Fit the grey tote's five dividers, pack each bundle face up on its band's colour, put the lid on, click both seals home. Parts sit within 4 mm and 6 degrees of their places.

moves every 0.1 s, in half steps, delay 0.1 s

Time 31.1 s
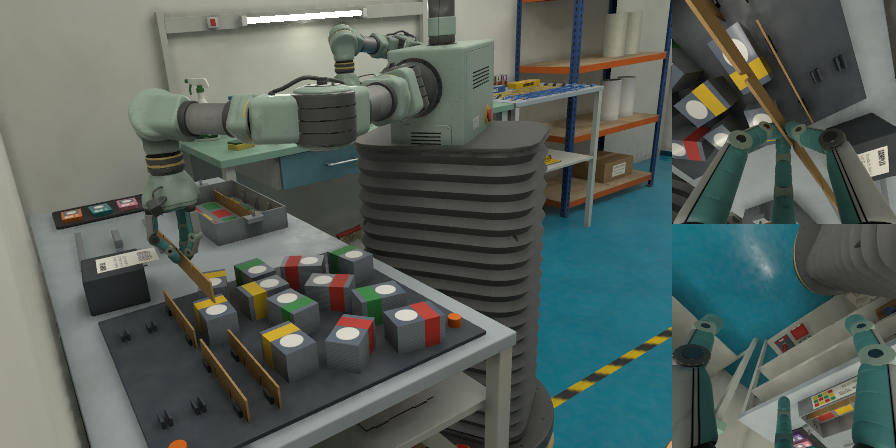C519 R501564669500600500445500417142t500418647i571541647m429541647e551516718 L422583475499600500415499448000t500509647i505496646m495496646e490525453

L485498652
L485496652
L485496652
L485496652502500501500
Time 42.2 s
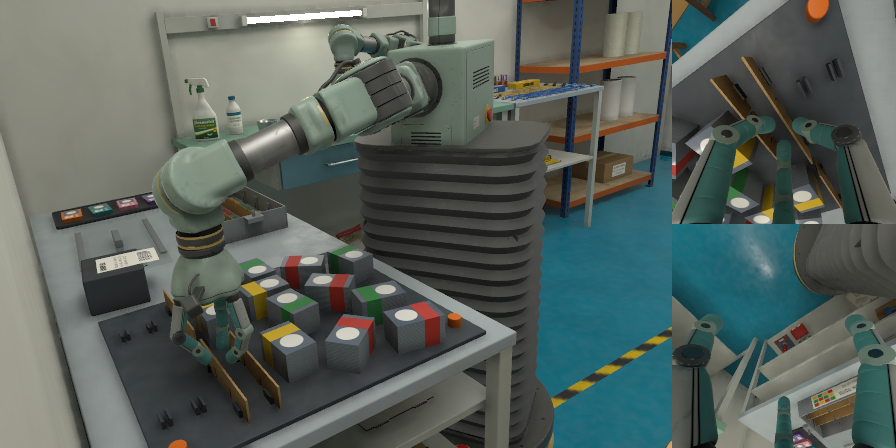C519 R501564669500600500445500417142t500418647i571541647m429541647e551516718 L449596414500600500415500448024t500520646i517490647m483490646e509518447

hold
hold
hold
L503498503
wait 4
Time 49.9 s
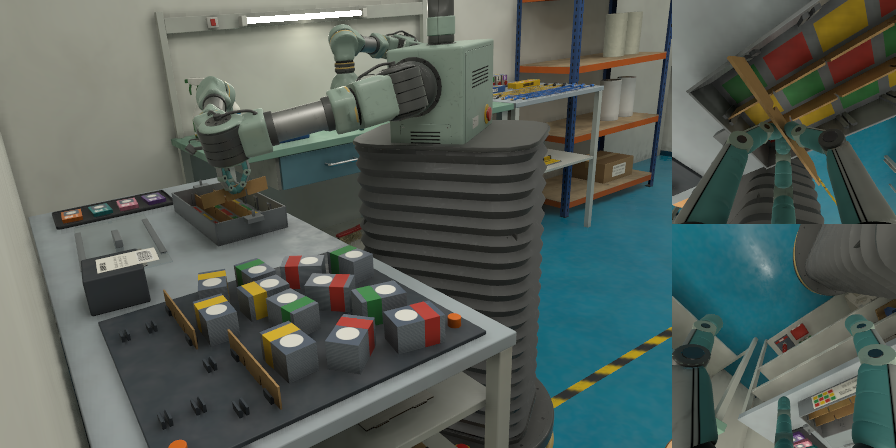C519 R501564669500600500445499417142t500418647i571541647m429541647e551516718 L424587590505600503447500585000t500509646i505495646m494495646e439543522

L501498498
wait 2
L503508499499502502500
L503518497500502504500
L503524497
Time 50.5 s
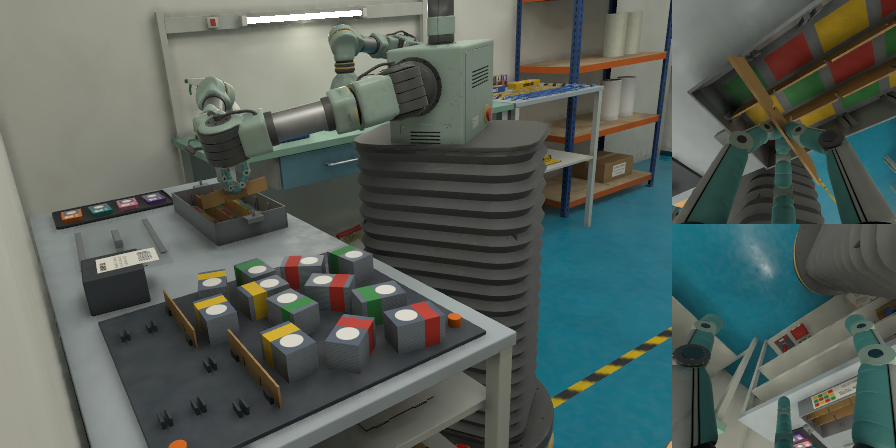C519 R501564669500600500445500417142t500418647i571541647m429541647e551516718 L424587590505600503447500585000t500509646i505495646m494495646e439543522

L502524496
L499516497
L495510496
hold
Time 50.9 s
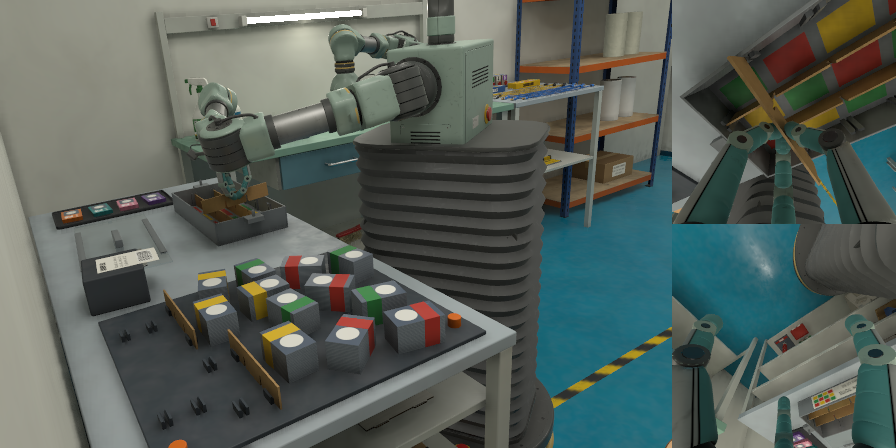C519 R501564669500600500445500417142t500418647i571541647m429541647e551516718 L424591590503600503448499585000t500509646i505495646m494495646e440546521

L497504497
L501504498499500502500
L503508499497500505500
L506510501496500509500
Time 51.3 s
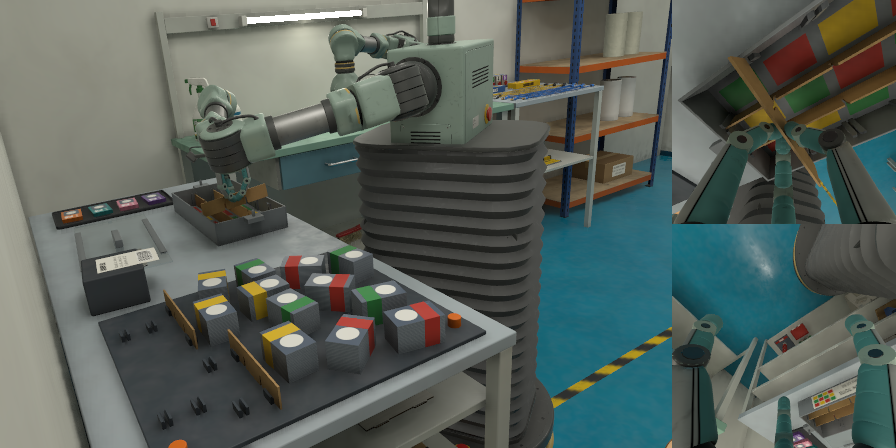C519 R502564669500600500445499417142t500418647i571541647m429541647e551516718 L424592590503600503448499585000t500509646i505495646m494496646e440546521

L505514503495500511500
L505518503
L505524503e499504506
L504532500
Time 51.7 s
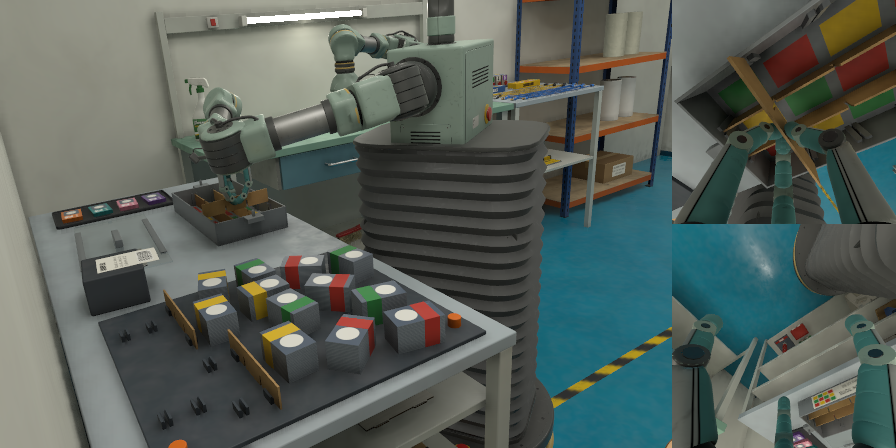C519 R501564669500600500445499417142t500418647i571541647m429541647e551516718 L424595590499600501448499585000t500509646i505495646m494496646e440547521

L503536497
L503536499500500500500
L503534499
L503528499
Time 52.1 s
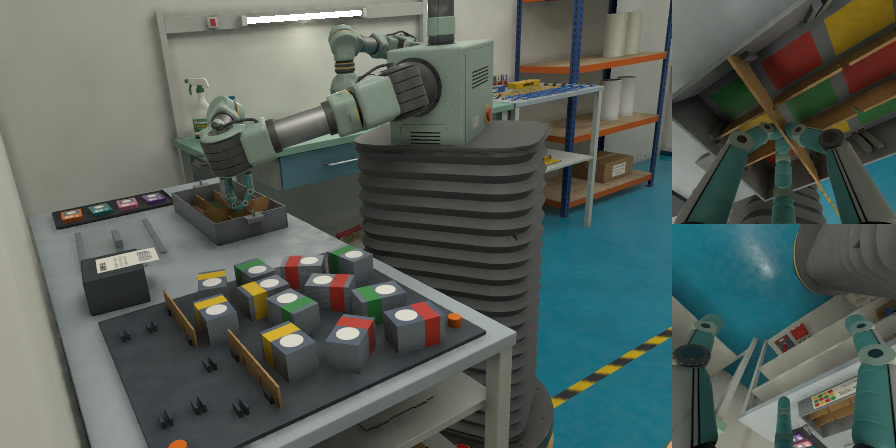C519 R501564669500600500445500417142t500418647i571541647m429541647e551516718 L424600590498600500448499585000t500509646i505495646m494496646e440549521

L503520499
L501510498
hold
hold
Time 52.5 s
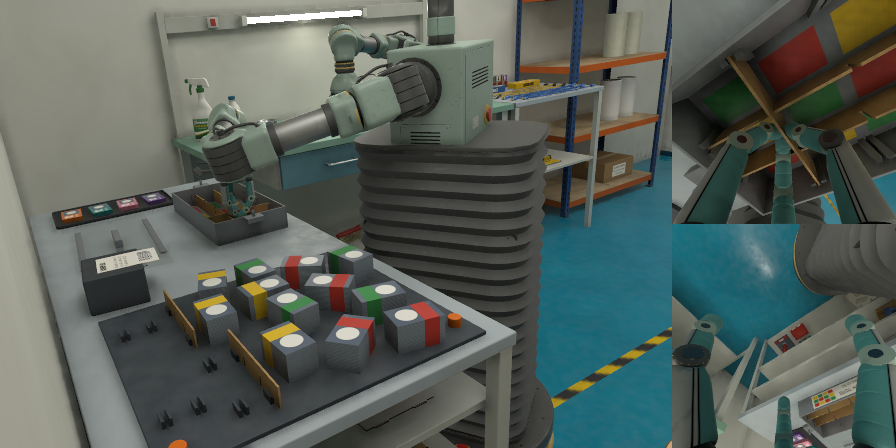C519 R501564669500600500445500417142t500418647i571541647m429541647e551516718 L424604590498600500448499585000t500509646i505495646m494496646e441551521

hold
L503498499t500486492i483511488m516510489
Lt500495498i494504497m506504497
Lt500501500i501500500m499500500
Lt500502500i502499500m498499500
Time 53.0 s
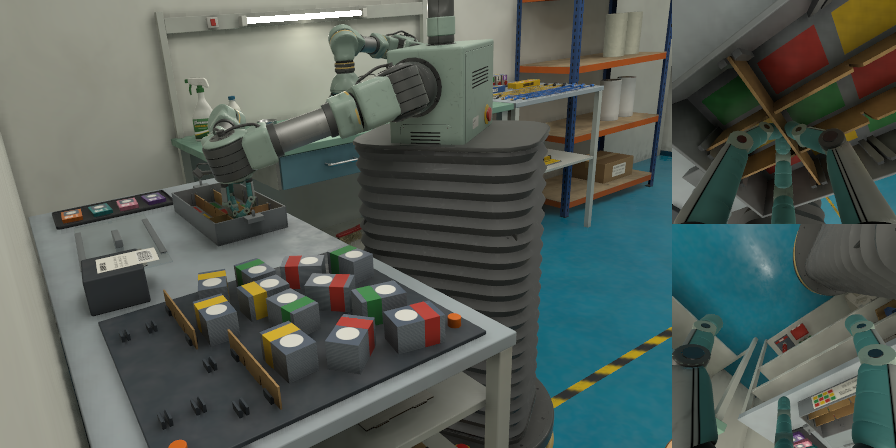C519 R501564669500600500445500417142t500418647i571541647m429541647e551516718 L424604590498600500448499585001t500510647i506495647m494495647e441551521

Lt500503499i502499499m497499499
Lt500503499i503498499m497498499
Lt500504500i505498500m495498500
Lt500502500m494498501
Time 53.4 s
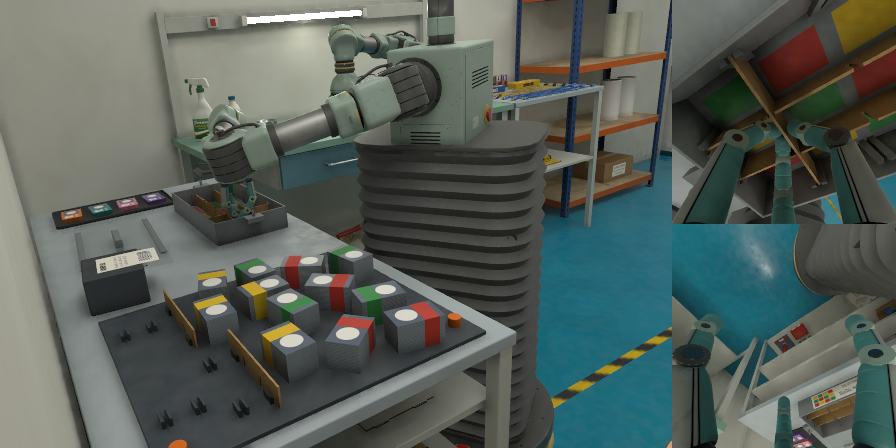C519 R501564669500600500445500417142t500418647i571541647m429541647e551516718 L424604590498600500448499585007t500514646i508493646m492494645e441551521

L503496499i506499501m493498502
L503480499i506499501m493498502
L503462495i506499501m492498502
L506440472500498500500
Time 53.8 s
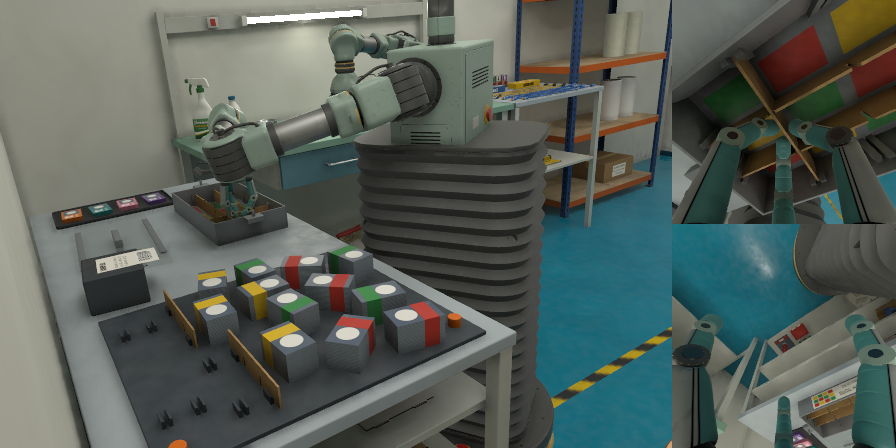C519 R501564669500600500445500417142t500418647i571541647m429541647e551516718 L425603590498600500448499585015t500515646i513492646m487492646e441551521

L511428443500496500500t500501500i500499500m499500500
L519436407500492500500i499500500m502501500
L524454377500490500500
L528474359500488500500t500501500m502500500
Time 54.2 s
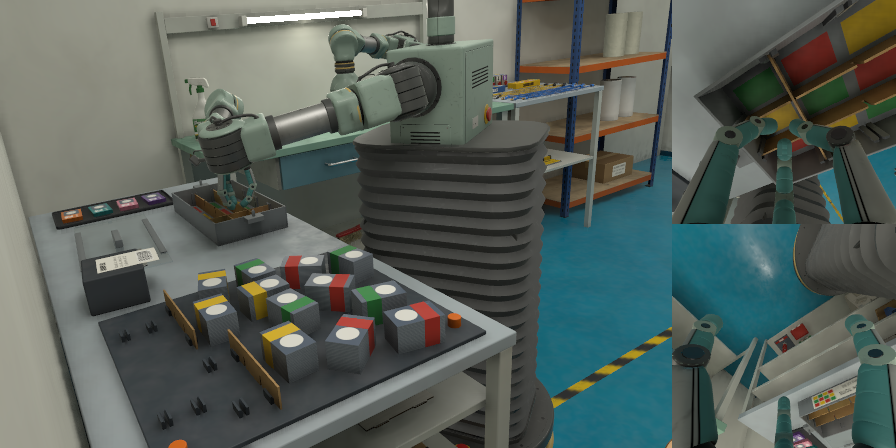C519 R501564669500600500445499417142t500418647i571541647m429541647e551516718 L426594581498600500446499584018t500516646i515492647m484492647e441545515

L530486349498488499500
L531494347498486499500
L531496347499486497500t500501500i501500500m499500500
L531498347501486498500
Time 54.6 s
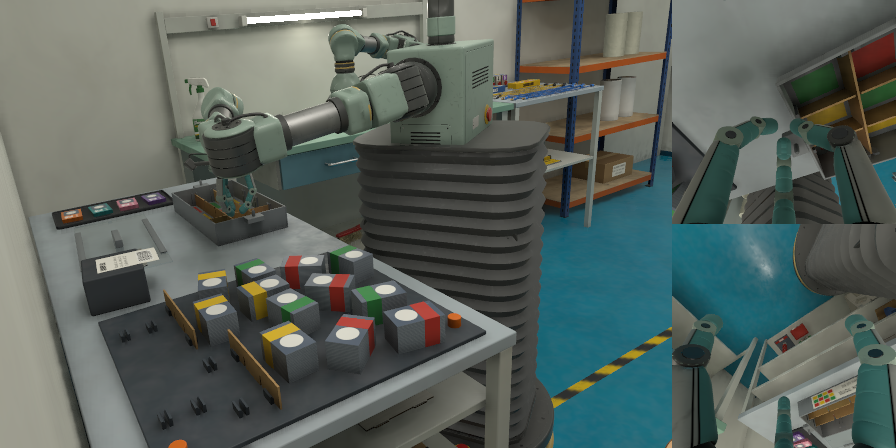C519 R501564669500600500445499417142t500418647i571541647m429541647e551516718 L429592559498600500440499580017t500517646i515492647m486492647e448542494

L531498347501486498500t500501500i501499500m499499500
L531498347500484500500
L531496347498484499500t500501500m499499500
L530496349498484499500
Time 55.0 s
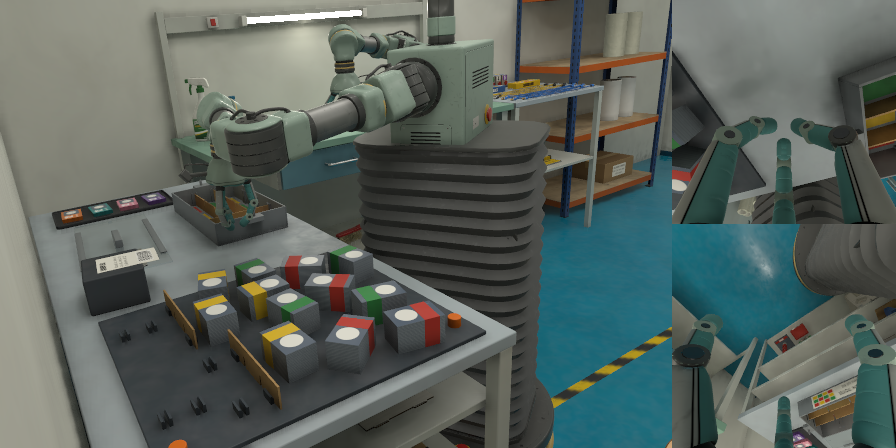C519 R501564669500600500445500417142t500418647i571541647m429541647e551516718 L433592535499600500434499575020t500518646i515491647m485491647e462538473

L530496349498484499500t500501500i501500500
L530496349500482500500
L531496347500482500500t500501500i501499500m499500500
L531496347500482500500
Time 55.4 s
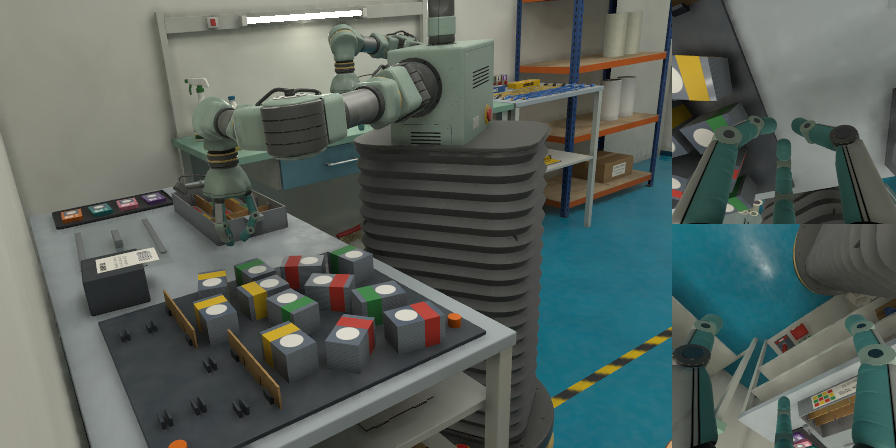C519 R501564669500600500445500417142t500418647i571541647m429541647e551516718 L437592515499600500429500570021t500519646i516491647m484491647e480529458

L531496347500484500500t500501500i501499500m499499500
L530496349500484500500
L530496349500484500500
L531496347500484500500
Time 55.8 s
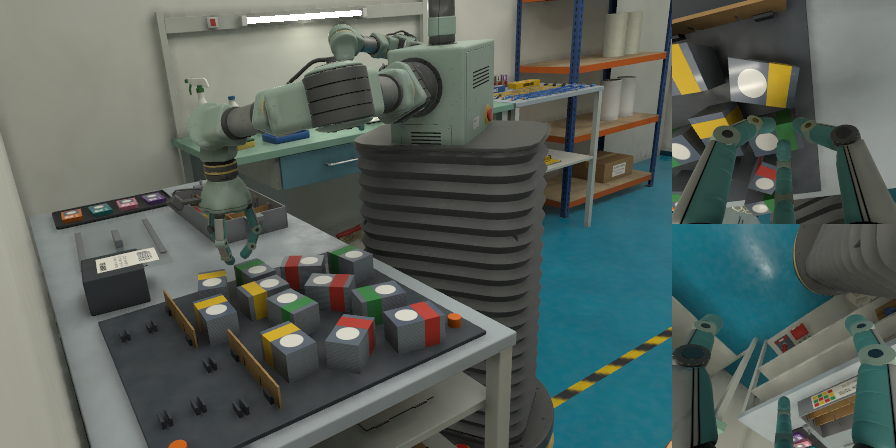C519 R501564669500600500445500417142t500418647i571541647m429541647e551516718 L441592488499600500422499563024t500520646i517490647m483490647e497518451

L531496347498484499500e572470487
L531496347498484499500e561480491
L530496349500486500500
L531498347500486500500
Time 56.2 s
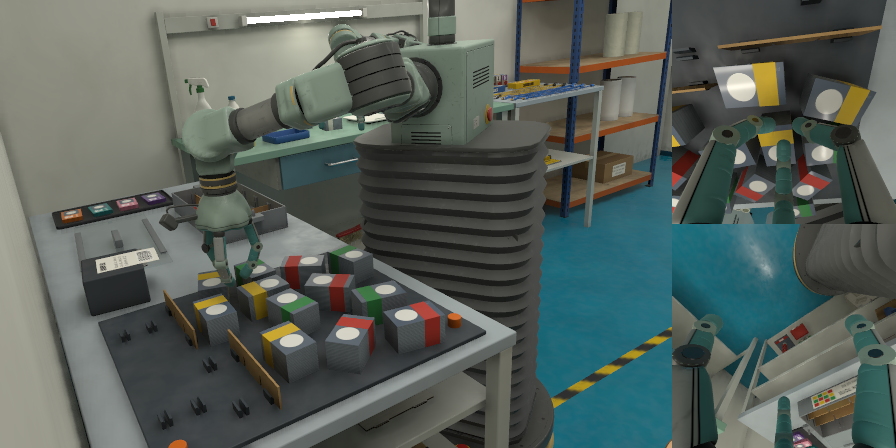C519 R501564669500600500445500417142t500418647i571541647m429541647e551516718 L445592465500600500417500556024t500520646i517490647m483490647e509512448

L530498349500488500500
L531500358498488499500
L527506371
L520516404497494501500
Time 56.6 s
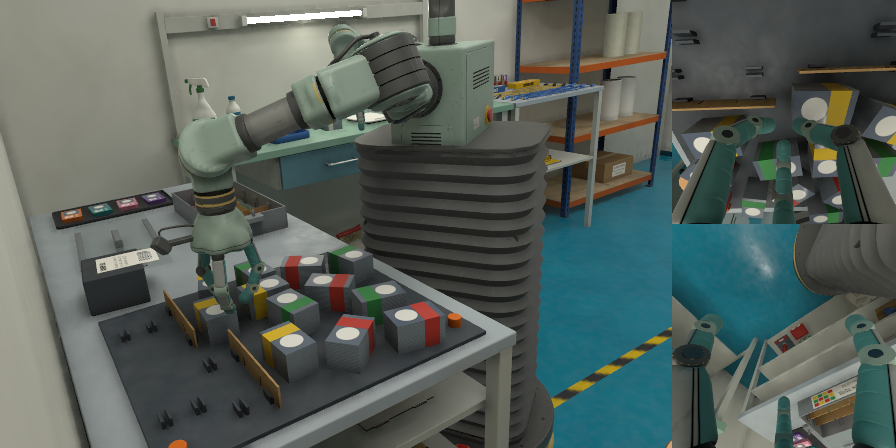C519 R501564669500600500445500417142t500418647i571541647m429541647e551516718 L449592442500600501413500550024t500520646i517490647m483490647e515510447

L515526434e495522496
L509524467
L504514486500498500500
hold
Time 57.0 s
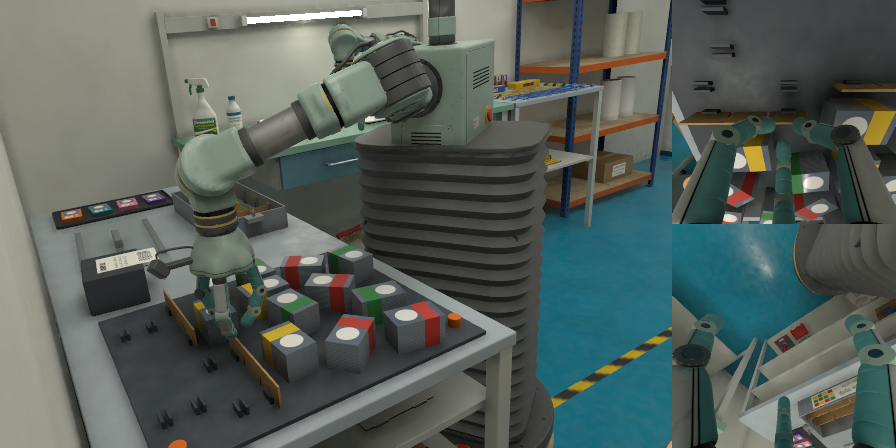C519 R501564669500600500445500417142t500418647i571541647m429541647e551516718 L451596431500600500413500549024t500520646i517490647m483490647e515512447

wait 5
L504496502
hold
hold
hold
L504504502
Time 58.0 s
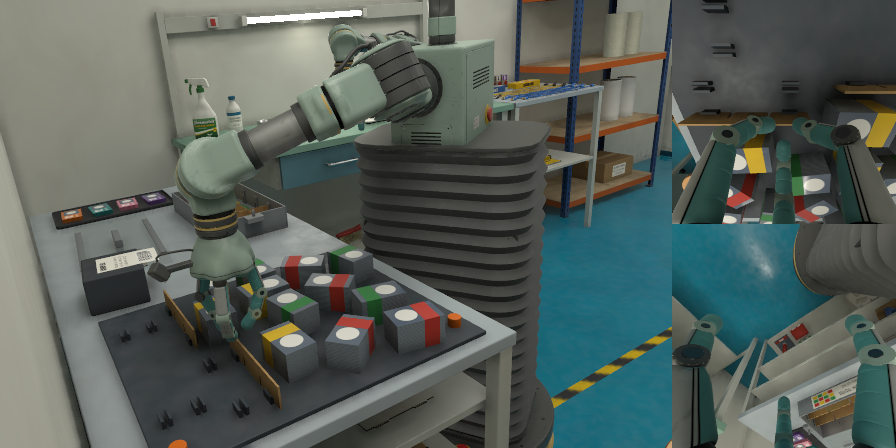C519 R501564669500600500445500417142t500418647i571541647m429541647e551516718 L451596431500600500412500548024t500520646i517490647m483490647e515513447

L504512502499500502500
L501524503
L501530503
L502534501
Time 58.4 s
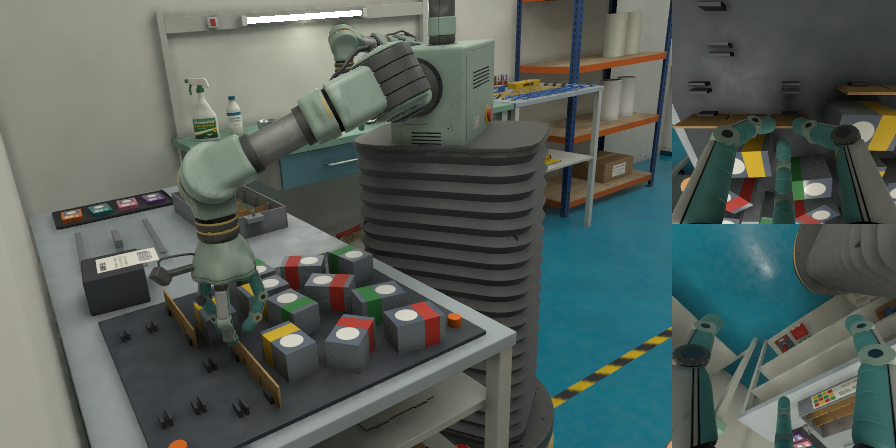C519 R501564669500600500445500417142t500418647i571541647m429541647e551516718 L451599431500600500412500548024t500520646i517490647m483490647e515514447

L502530501t500496500i496503500m504503500
L502522501t500495500i495503500m505503500
L502514501t500495500i495503500m505503500
Lt500495500i495503499m505503499
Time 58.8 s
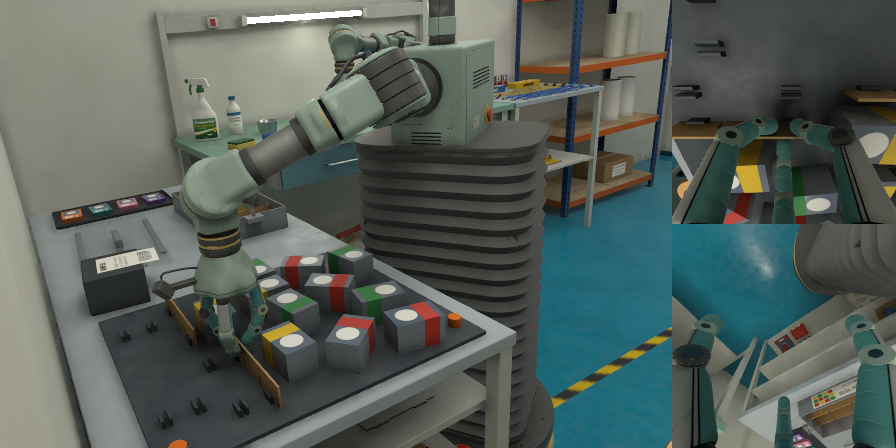C519 R501564669500600500445500417142t500418647i571541647m429541647e551516718 L451603431500600500412500548016t500516646i514492647m486492647e514516447

Lt500495500i495503499m505503499
Lt500495500i495503500m505503500
Lt500495500i496502500m502501500
Lt500501500i495502500m499500500
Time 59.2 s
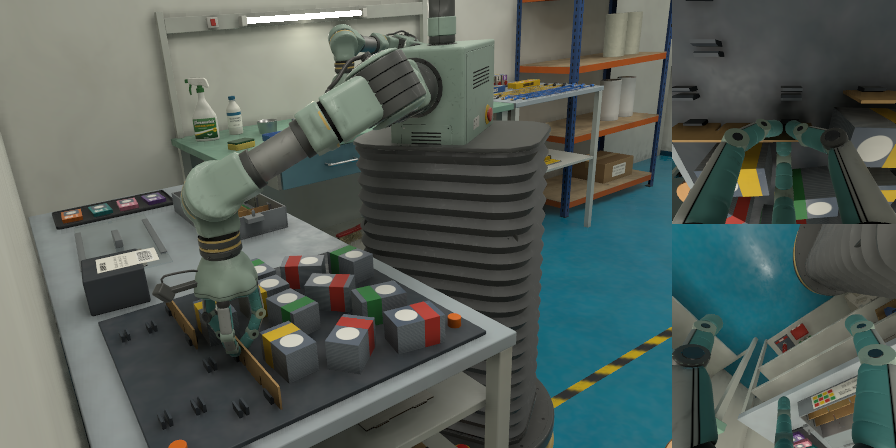C519 R501564669500600500445500417142t500418647i571541647m429541647e551516718 L451604431500600500412500548005t500511647i509495647m490494647e513516447

Lt500499499i498501499m503502498
Lt500492496i491505494m513507493
Lt500485492i483509487m520511487
Lt500482489i478512483m524514482
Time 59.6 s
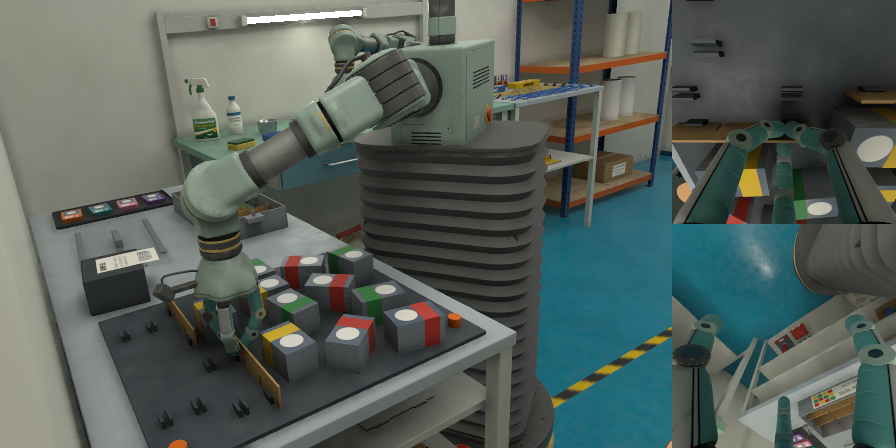C519 R501564669500600500445500417142t500418647i571541647m429541647e551516718 L451604431500600500412500548001t500508646i507497646m491495647e513516447

Li479511485m523514483
Lt500484491
hold
L504494502
L504478502
L504460502
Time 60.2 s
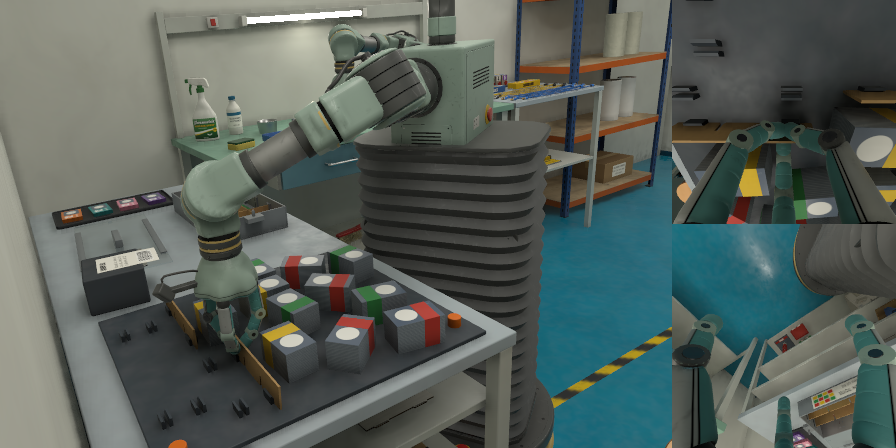C519 R501564669500600500445500417142t500418647i571541647m429541647e551516718 L451604431500600500412500548000t500507646i506498645m492495646e513516447

L501440503500498500500
L499426511500496500500
L491416533500490500500e509470504
L483414560500484500500e506472505
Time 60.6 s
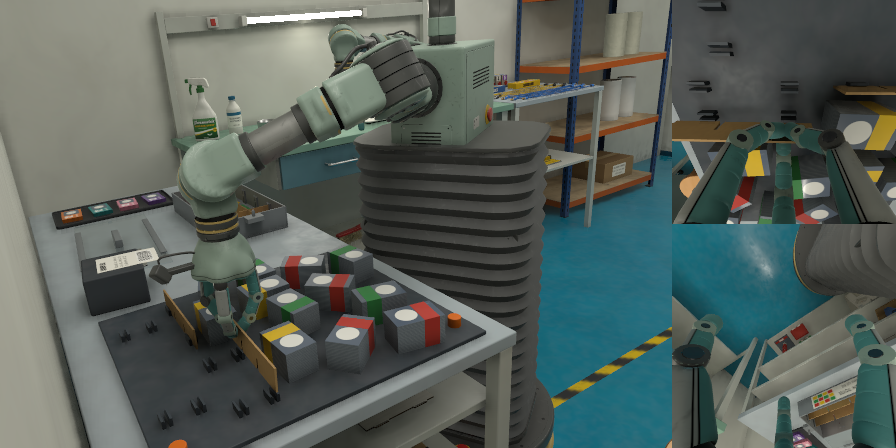C519 R501564669500600500445500417142t500418647i571541647m429541647e551516718 L451596432500600500412500547000t500507646i506498645m492495646e515513447

L475422592500478500500e497476505
L467436615502474501500e484484506
L464452629503470499500e469494505
L460468638503468499500e458508505
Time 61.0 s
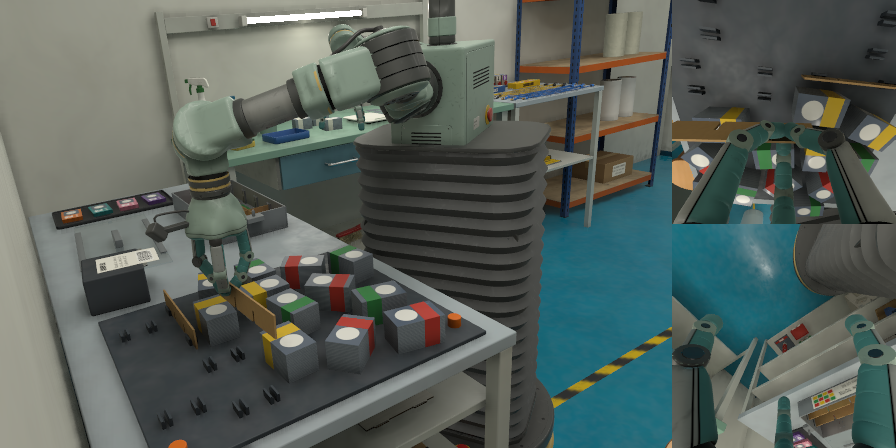C519 R501564669500600500445500417142t500418647i571541647m429541647e551516718 L447585445500600500407500537000t500507646i506498645m492495646e516509448

L459482640503466499500
L459490642502464501500
L460494643502462501500
L460496643502460501500
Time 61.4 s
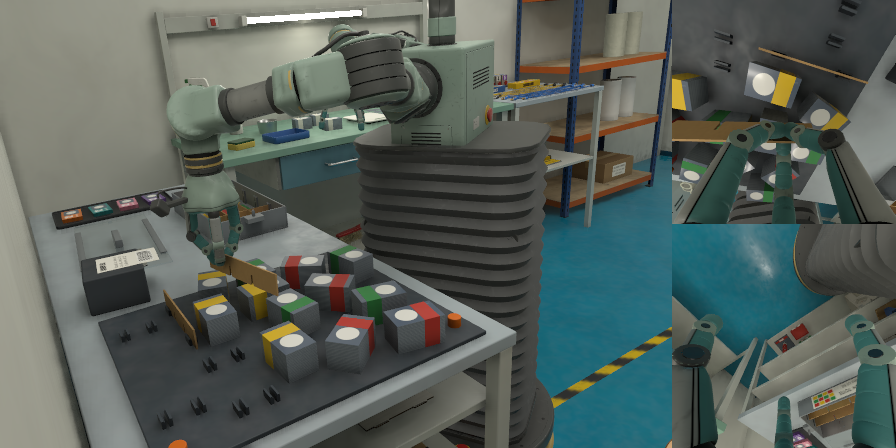C519 R501564669500600500445500417142t500418647i571541647m429541647e551516718 L440582466500600501402500519000t500507646i506498645m492495646e509510449

L459496644502460501500
L459498644504458502500t500484490
L459498644504458502500
L460496643504456502500
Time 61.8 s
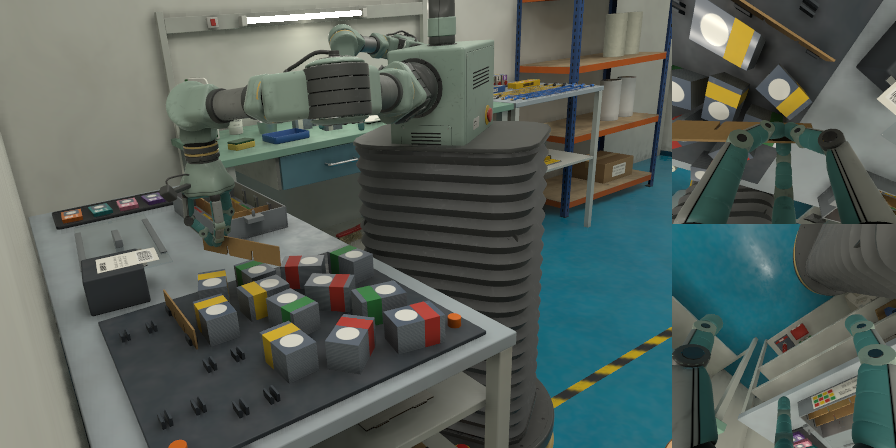C519 R501564669500600500445500417142t500418647i571541647m429541647e551516718 L434582489499600502400499498000t500507646i506498645m492495646e497516451

L459496642502456501500
L460496643502456501500
L458496644502456501500e380576574
L459496644503456503500e385572586
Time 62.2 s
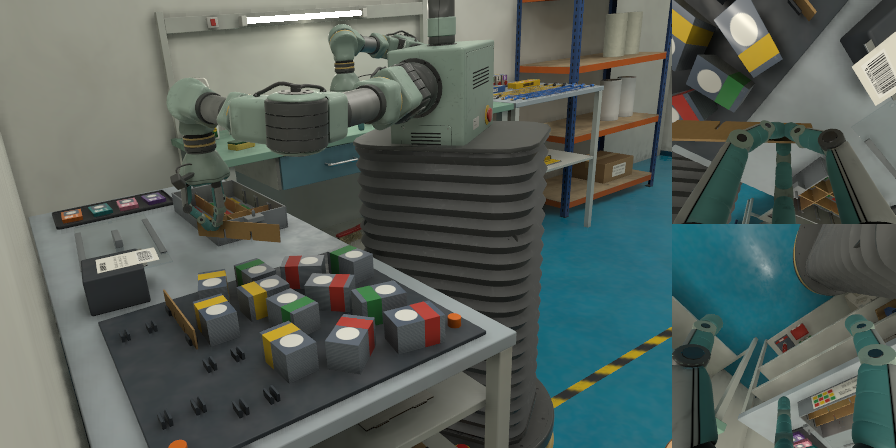C519 R501564669500600500445500417142t500418647i571541647m429541647e551516718 L428582510499600502403499476000t500507646i506498645m492495646e481527458

L459496644501456503500e387560595
L459496644501456503500
L460498643501456503500
L460496643501458503500
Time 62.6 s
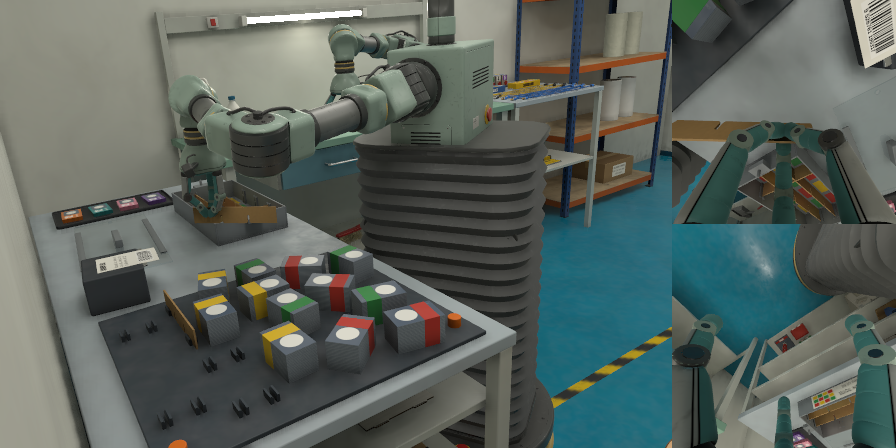C519 R501564669500600500445500417142t500418647i571541647m429541647e551516718 L422582530497600503410499456000t500507646i506498645m492495646e464537472

L460496643501458503500e411522624
L459496644501460503500e419508628
L459496644501460503500e427494629
L460496643501462503500e434480628
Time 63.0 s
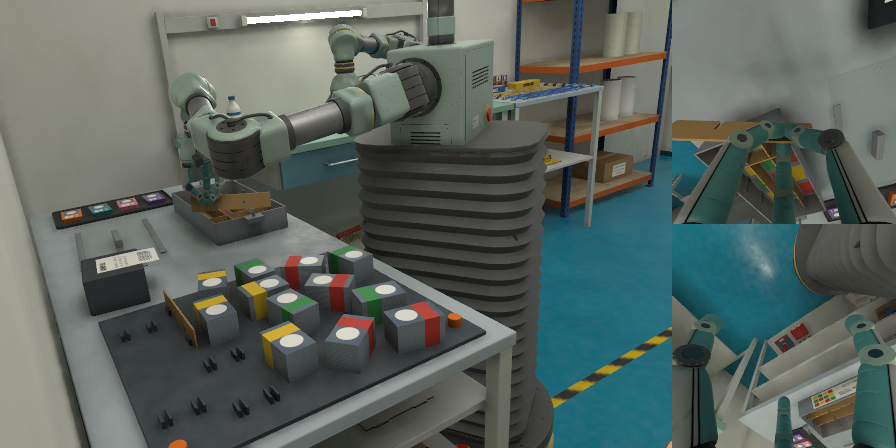C519 R501564669500600500445500417142t500418647i571541647m429541647e551516718 L415582554496600502424498435000t500507646i506498645m492495646e450541490

L460496643501464503500e441484636
L459496642501466503500e449478637
L459496642501468503500e458480644
L459498640501470503500e467476641
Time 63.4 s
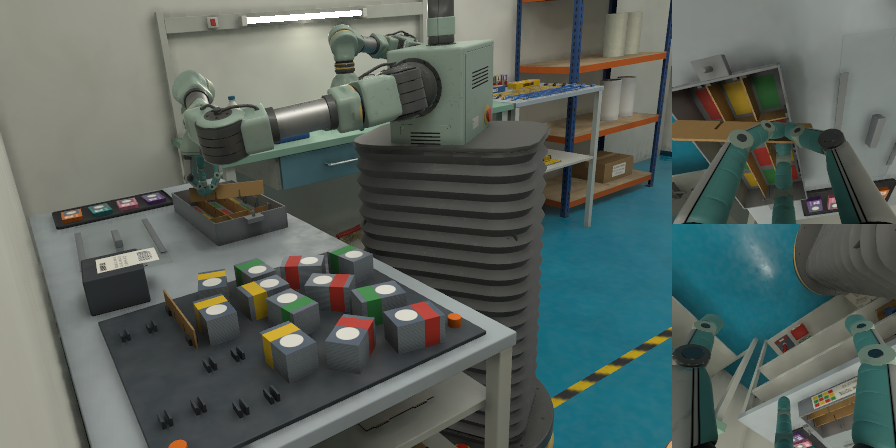C519 R501564669500600500445500417142t500418647i571541647m429541647e551516718 L409582576495600501438498422000t500507646i506498645m492495646e441539510

L464502631501472503500e476484641
L468508615501476503500e486488626
L476518586501482503500e494504599
L486528555501488503500
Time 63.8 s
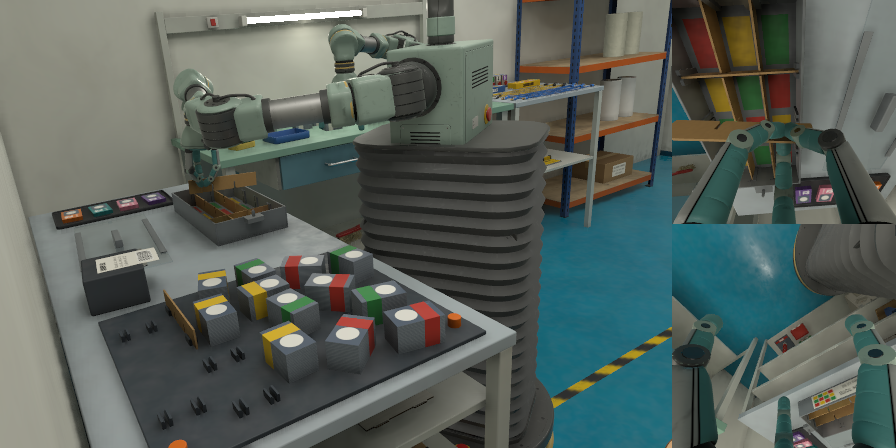C519 R501564669500600500445500417142t500418647i571541647m429541647e551516718 L403582596494600501450497414000t500507646i506498645m492495646e437535531

L492524527
L498514510
hold
hold
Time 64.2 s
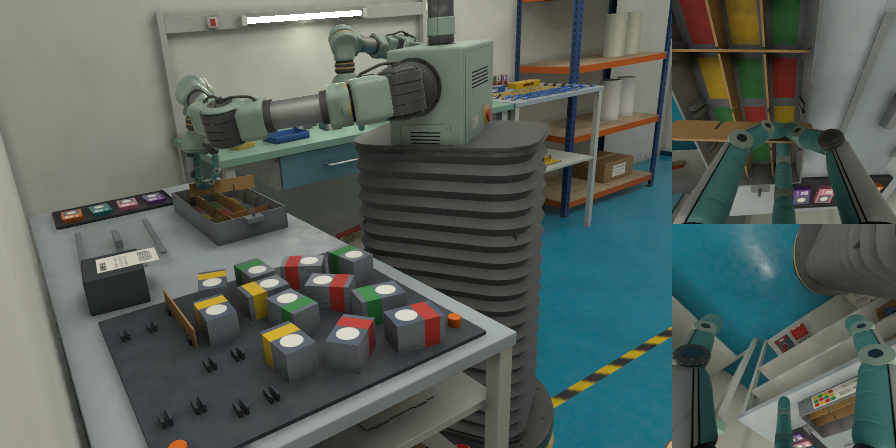C519 R501564669500600500445500417142t500418647i571541647m429541647e551516718 L402586602493600500453497412000t500507646i506498645m492495646e437537538

L503498499
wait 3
L502498496
hold
hold
L503506495500498500500
L503516495503496499500
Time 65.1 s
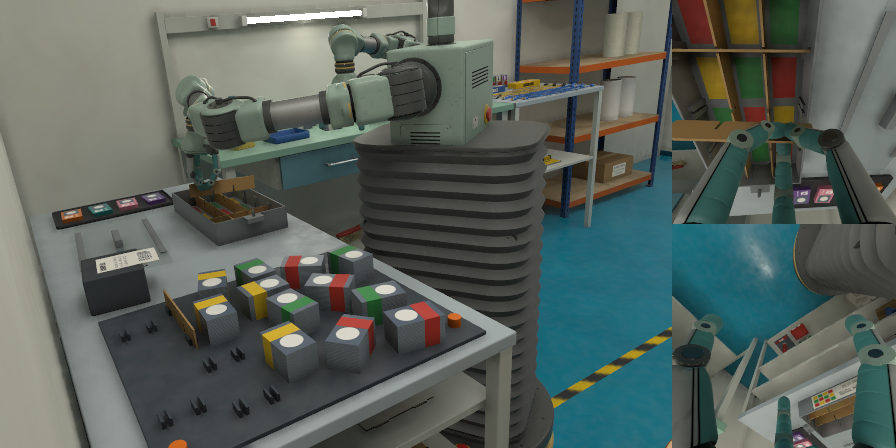C519 R502564669500600500445499417142t500418647i571541647m429541647e551516718 L402587602493600501453497412000t500507646i506498645m492495646e437538538

L503522495503494499500e500508500
L502522496e500504500
L504516500500498500500
L508510502
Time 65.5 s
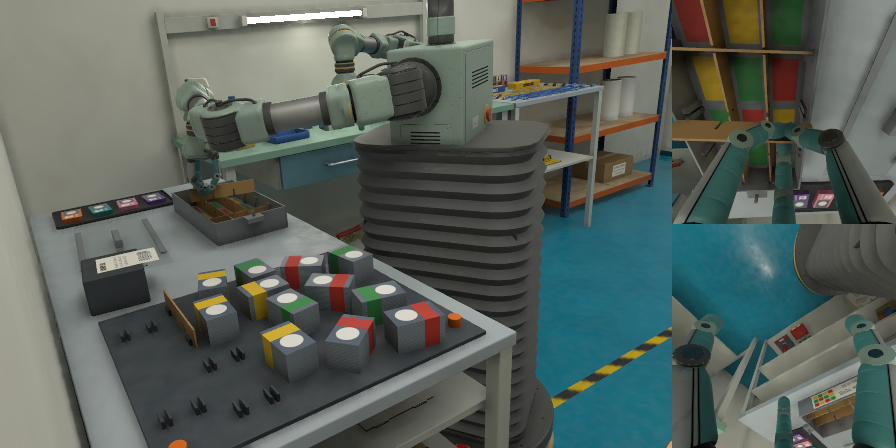C519 R501564669500600500445499417142t500418647i571541647m429541647e551516718 L402590601493600501455498411000t500507646i506498645m492495646e437539537

hold
L506504501
L503506499501500498500
L501512498504500495500
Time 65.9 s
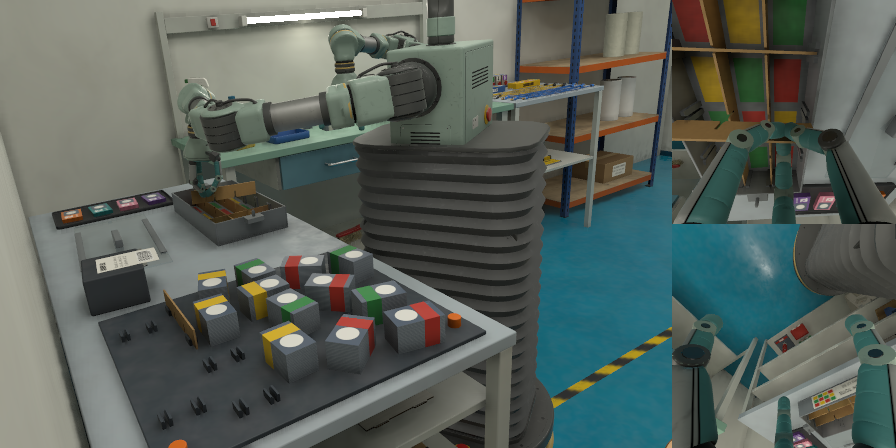C519 R502564669500600500445499417142t500418647i571541647m429541647e551516718 L402591601493600501455498411000t500507646i506498645m492495646e437539537

L499514497506500492500
L497518497506500492500i480510485
L497522497505500494500
L497526497
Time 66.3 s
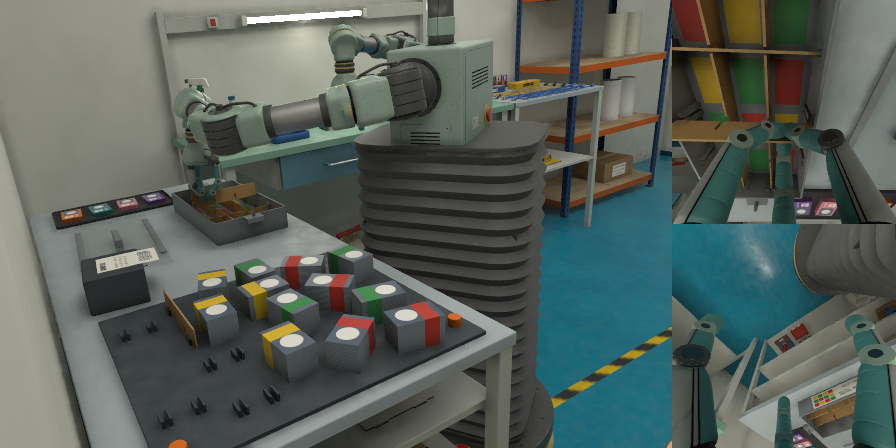C519 R501564669500600500445500417142t500418647i571541647m429541647e551516718 L402594601497600504455502411000t500507645i506498645m492495646e437541537

L499532497
L501536498
L501532498500500500500
L503524497
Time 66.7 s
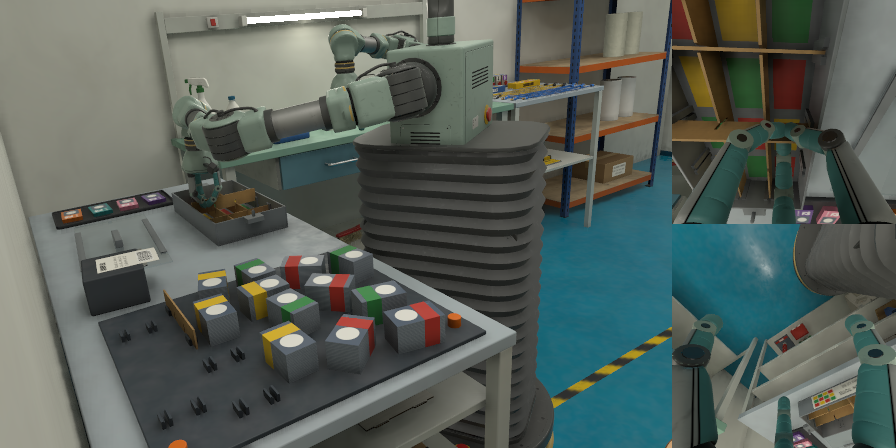C519 R501564669500600500445499417142t500418647i571541647m429541647e551516718 L401599601498600505455503411000t500507645i506498645m492495646e438544537

L503518499
L503512499
L503508499
hold
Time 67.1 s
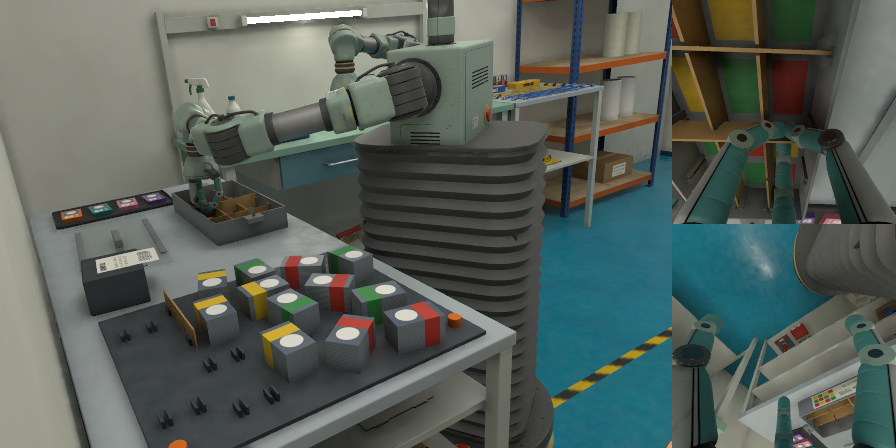C519 R502564669500600500445499417142t500418647i571541647m429541647e551516718 L402602601498600504455503411000t500507645i506498645m492495646e438546537

hold
hold
Lt500488493i484508489m518511488
Lt500496498i494503497m506504497
Lt500501500i501500500m499500500
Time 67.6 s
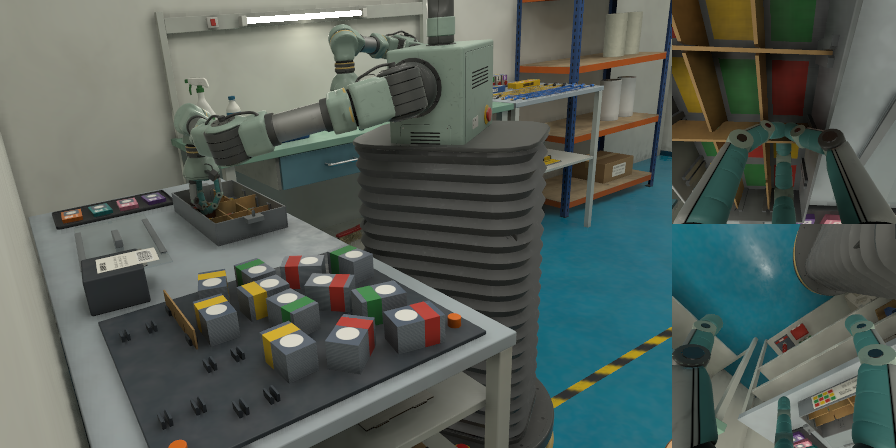C519 R501564669500600500445499417142t500418647i571541647m429541647e551516718 L402603601498600504455503411000t500507646i506498645m492495646e438546537

Lt500502500i502499500m498499500
Lt500503499i503498499m498499499
Lt500503499i503498499m498498499
Lt500502500i502498500
